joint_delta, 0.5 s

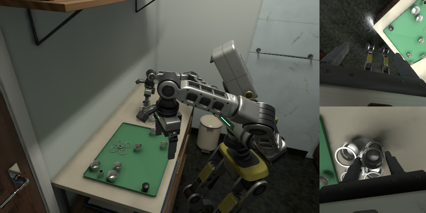R joints 117 99 -109 92 -96 90 15, 335 -586 108, 13 -5 -99, -37 -93 0, 59. L joints 142 14 -134 51 -36 105 -156, 495 176 402, 0 0 -100, 0 -100 0, 110. Torso joints 384. Base. Camera 706 674 869, -30 -80 -52, -94 33 5

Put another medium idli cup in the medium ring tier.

R507490527494504537500499 L500501500501500500500500 B500500500
